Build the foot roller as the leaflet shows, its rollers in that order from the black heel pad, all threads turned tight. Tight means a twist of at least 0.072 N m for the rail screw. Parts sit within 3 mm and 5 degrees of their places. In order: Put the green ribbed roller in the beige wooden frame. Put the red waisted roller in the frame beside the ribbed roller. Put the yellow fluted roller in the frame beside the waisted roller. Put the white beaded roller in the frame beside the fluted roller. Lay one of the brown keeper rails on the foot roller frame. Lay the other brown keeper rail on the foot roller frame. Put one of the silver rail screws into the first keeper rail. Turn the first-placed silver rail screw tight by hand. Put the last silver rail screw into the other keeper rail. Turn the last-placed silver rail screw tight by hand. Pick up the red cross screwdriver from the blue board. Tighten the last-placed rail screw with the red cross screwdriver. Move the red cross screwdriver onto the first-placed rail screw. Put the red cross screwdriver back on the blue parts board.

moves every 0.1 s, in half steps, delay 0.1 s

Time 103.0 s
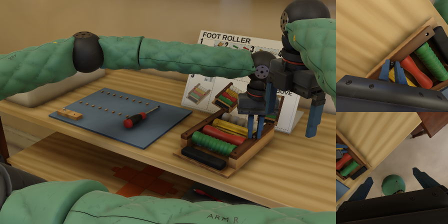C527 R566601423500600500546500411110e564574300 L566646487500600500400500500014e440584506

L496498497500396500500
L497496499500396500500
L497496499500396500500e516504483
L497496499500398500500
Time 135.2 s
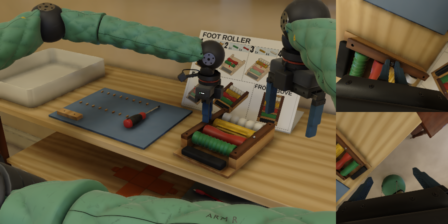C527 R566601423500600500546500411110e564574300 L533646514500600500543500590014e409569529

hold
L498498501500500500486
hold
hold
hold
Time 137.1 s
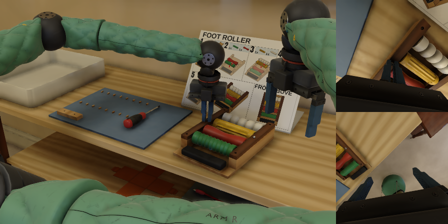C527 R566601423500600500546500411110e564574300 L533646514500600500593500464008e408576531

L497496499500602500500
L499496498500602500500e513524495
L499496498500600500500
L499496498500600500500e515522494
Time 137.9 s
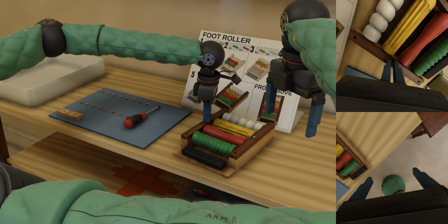C527 R566601423500600500546500411110e564574300 L533646514500600500474500403008e408581532

L498496496499602498500
L498496496499602498500e513518495
L498496496500602500500
L498496496500604500500e512514493
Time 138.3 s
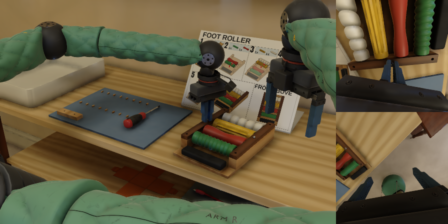C527 R566601423500600500546500411110e564574300 L533646514500600500409500458008e407583532

L498496496500602500500
L498496496500602500500
L498496496498600501500e514516492
L498496496498602501500
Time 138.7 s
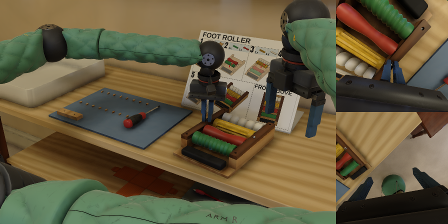C527 R566601423500600500546500411110e564574300 L533646514500600501406500534008e407586533

L498496496500602500500e512516493
L498496496499602498500
L496496497499602498500e515514494
L496496497500602500500
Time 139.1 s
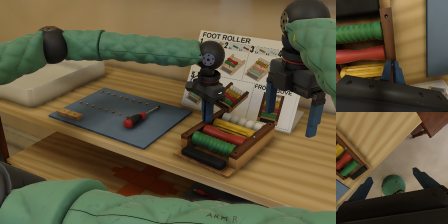C527 R566601423500600500546500411110e564574300 L533646514500600500458500591008e408587533

L496496497500578500500
L498496496498540501500
hold
hold
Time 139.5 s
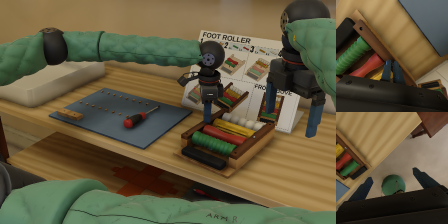C527 R566601423500600500546500411110e564574300 L533646514500600500502500600008e408588533

hold
L496496497500498500510
L496496497500498500506
hold
L497498499499500498500
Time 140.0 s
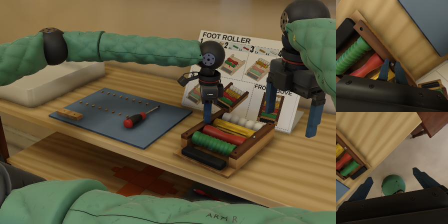C527 R566601423500600500546500411110e564574300 L533646514500600500502500600018e408588533

L498498501
Le516498491
L497496499500476500500
L497496499500434500500
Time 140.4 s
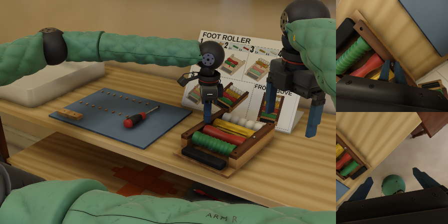C527 R566601423500600500546500411110e564574300 L533646514500600500502500600014e407588533

L497498499500408500500e516504491
L497496499500400500500
L497496499500396500500
L497496499500396500500e516500491
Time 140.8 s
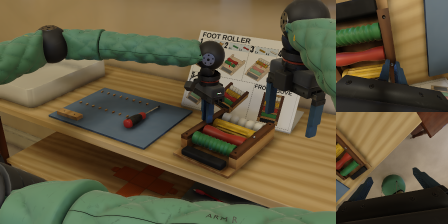C527 R566601423500600500546500411110e564574300 L533646514500600500444500583014e407586533

L497496499500398500500
L497496499502400499500
L497498499500396500500e516502491
L497496499500398500500
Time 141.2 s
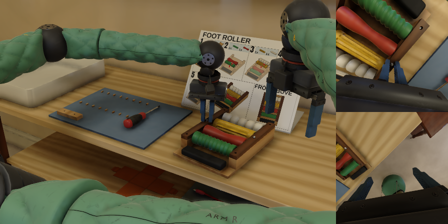C527 R566601423500600500546500411110e564574300 L533646514500600500402500519014e407586533

L497496499500400500500e516500491
L497496499500398500500
L497494499500398500500e511498492
L497498499500398500500
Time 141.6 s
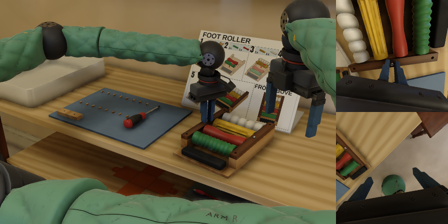C527 R566601423500600500546500411110e564573300 L533646514500600500417500444014e408584532

L497498499500398500500e516502491
L497496499500396500500
L497496499500396500500e513494491
L497496499500400500500
